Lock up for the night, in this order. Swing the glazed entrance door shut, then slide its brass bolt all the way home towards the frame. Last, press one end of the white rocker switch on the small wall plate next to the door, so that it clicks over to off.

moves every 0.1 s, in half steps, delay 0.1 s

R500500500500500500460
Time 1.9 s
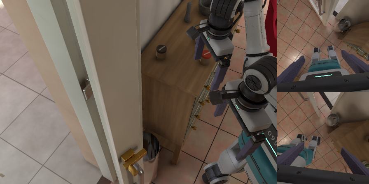C555 R552668385500600500474500597128e592627443 L560668327500600500474500597128e605619270

R487502485497500507460 L506500484
R465504461493500517460 L513500456
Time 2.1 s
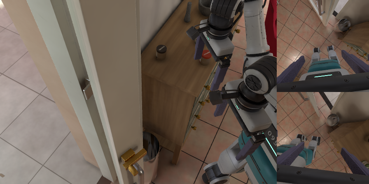C555 R552668384499600500474500597128e592627443 L560668327500600500474500597128e605619270

R445508438489498527500 L522500431
R436510425488496532460e476498487 L528500415e537504428
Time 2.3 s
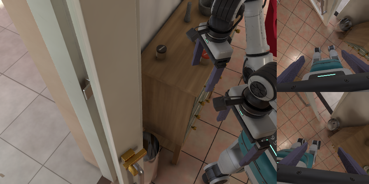C555 R547669379492600497474501597094e591627442 L562668321500600500474500597128e606619265

R432514423488494535460e460506491 L526498418e539506434
R431516422486494536460e457510491 L520498435e531510447
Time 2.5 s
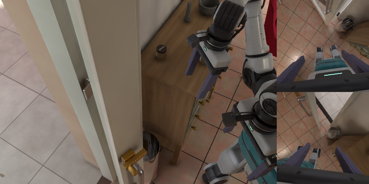C555 R540670371479598493472501596088e589626440 L565668311500600500474499597128e610619257

R431516419486492536460e456510489 L513500459e519508467
R434512417486492536500e467502484 L506500481
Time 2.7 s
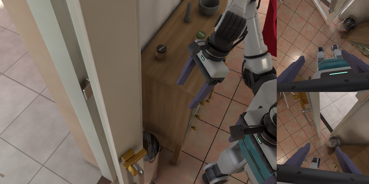C555 R534672365470595489471502596087e584627438 L567668306500600501474499597128e614620251

R437510417486490536460e469502480
R441506419486490536460e463504479
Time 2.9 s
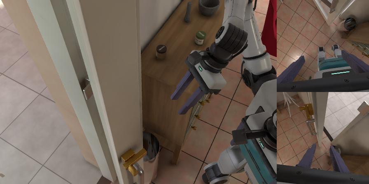C555 R527673356458589484468502595047e580627436 L568668304500600500474500597128e615621249

R442502421486492536468e457508477
R445498421486492536500e453510472
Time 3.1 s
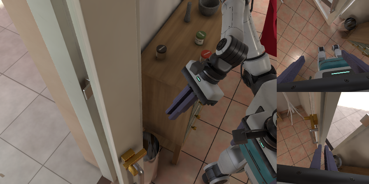C555 R521674347447582478464501593010e576627433 L568668304500600500474500597128e615621249

R450494425488492538500e452514470
R454492430488494538500e452516470
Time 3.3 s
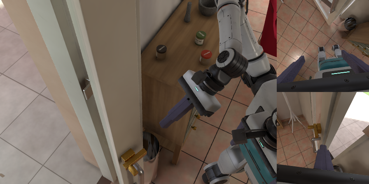C555 R513674336435571472460500592000e571628430 L568668304500600500474500597128e615621249

R456490440486496536500e444528473
R458490451488496535500e428548477
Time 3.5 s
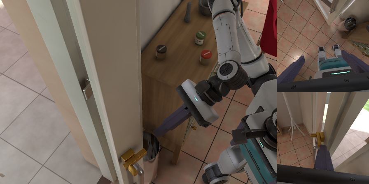C555 R509673331429563469459498591000e566629426 L568668304500600500474500597128e615621249

R460492464488498532500e429556482
R461494476489500527500e444552486
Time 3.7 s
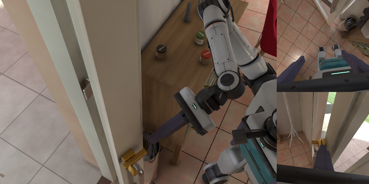C555 R504672324420549465458497591000e558634423 L568668304500600500474500597128e615621249

R460496491493500517500e464540498
R456498507e481528511 L500500500
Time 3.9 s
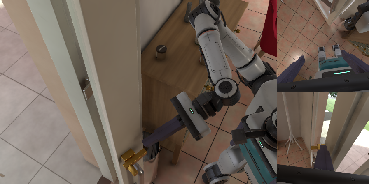C555 R500672322416541464459496591000e552640422 L568668304500600500474500597128e615621249

R456498524498502504500e493522525
R457500540500504503500e501520533
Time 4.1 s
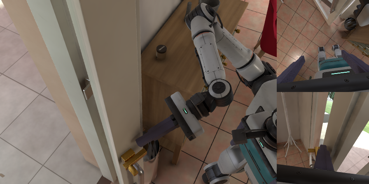C555 R495671323416539463459496591000e550643423 L568668304500600500474500597128e615621249

R452500553500508503500e504522541
R434500573497512502500e505526545
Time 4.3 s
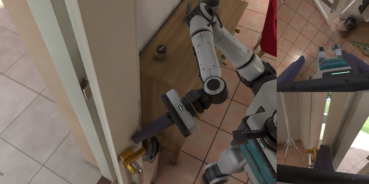C555 R492671326415538463459496591000e550645426 L568668303500600500474500597128e615621249

R427500578496514505500e507526544
R428500575496514505500e507526539
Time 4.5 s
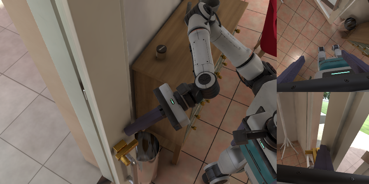C555 R487671331414537465461497592000e550648431 L568668304500600500474500597128e615621249

R435500565498510504500e511518534
R439498560498510504500
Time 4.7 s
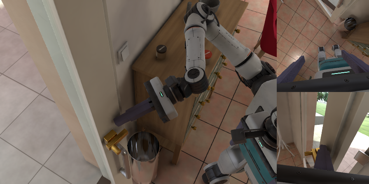C555 R477672341411535469466498594000e551651435 L567668304500600500474500597128e615621249

R438498558498510504500
R435502557498510504500
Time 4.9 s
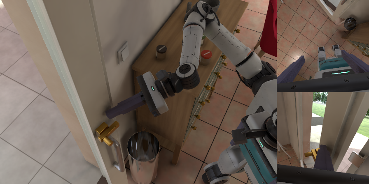C555 R472671346410533471469498595000e552652438 L568668304500600500474500597128e615621249

R436502555498508504500e508506514
R435500553498508504500
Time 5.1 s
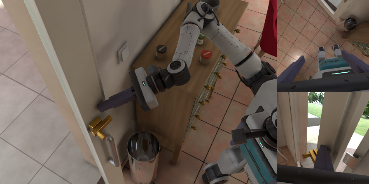C555 R464671354409532474472498596000e553654440 L568668304500600500474500597128e615621249

R432500553498510504500
R433500551498510504500
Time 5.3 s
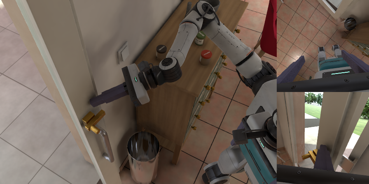C555 R457671359408530476475498597000e553655442 L568668304500600500474500597128e615621249

R442500543498508504500
R451500534498506504500e498496494
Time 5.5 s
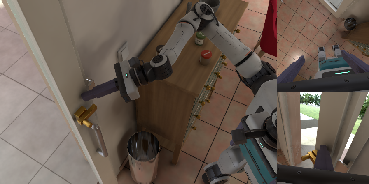C555 R450672365406529479478499598000e553656442 L567668304500600500474500597128e615621249

R458498527498506504500e499492491
R463498524498506501500
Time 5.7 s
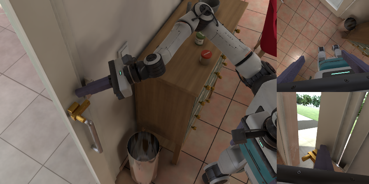C555 R445672368406527481480499598000e553656441 L568668304500600500474500597128e615621249

R468500520498504501500
R471500518500504503500
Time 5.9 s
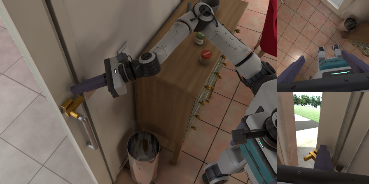C555 R441671370405527483482500598000e552655440 L567668304500600500474500597128e615621249

R479500512
hold
